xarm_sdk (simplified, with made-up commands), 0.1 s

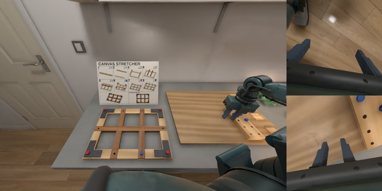R 272 -571 920, 0 0 -100, -57 -82 0, 30. L 21 369 402, 1 -1 -100, -1 100 -1, 110. Base. Head -20 39. Camera 110 -29 1343, 73 -27 -63, -34 -94 0
right.set_servo_cartesian([271.7, -571.3, 919.5, -179.9, 0.2, -34.9])
right.set_gripper_position(232)
left.set_servo_cartesian([20.6, 369.4, 402.2, -179.6, 0.4, -179.4])
left.set_gripper_position(850)
base.move(0.0, 0.0, 0.0)
head.move(-20.0, 39.2)

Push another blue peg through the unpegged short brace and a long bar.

right.set_servo_cartesian([259.5, -622.1, 919.5, -180.1, -0.1, -34.9])
head.move(-19.9, 39.3)
